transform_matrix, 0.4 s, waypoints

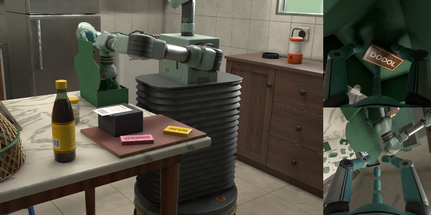R 429 -247 225, 23 95 -19, -49 29 82, 26, tips 0 -21 147, 18 10 147, -18 10 147. L 426 -15 20, 0 0 -100, 100 1 0, 70, tips 0 43 147, 36 -21 146, -37 -21 146. Base. Camera 1027 1561 453, -47 -84 -27, -88 48 2
right matrix: -0.841 -0.488 0.234 0.429 0.099 0.286 0.953 -0.247 -0.532 0.825 -0.192 0.225; gripper: 0.026; thumb: 0.000 -0.021 0.147; index: 0.018 0.010 0.147; middle: -0.018 0.010 0.147
left matrix: -0.005 1.000 0.000 0.426 1.000 0.005 -0.002 -0.015 -0.002 0.000 -1.000 0.020; gripper: 0.070; thumb: 0.000 0.043 0.147; index: 0.036 -0.021 0.146; middle: -0.037 -0.021 0.146
base: 0.000 0.000 0.000

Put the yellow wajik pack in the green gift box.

right matrix: -0.841 -0.488 0.234 0.430 0.099 0.286 0.953 -0.246 -0.532 0.825 -0.192 0.225; index: 0.018 0.011 0.147; middle: -0.018 0.011 0.147
left matrix: -0.005 1.000 0.000 0.426 1.000 0.005 -0.001 -0.015 -0.001 0.000 -1.000 0.051; gripper: 0.071; thumb: 0.000 0.044 0.147; index: 0.037 -0.022 0.146
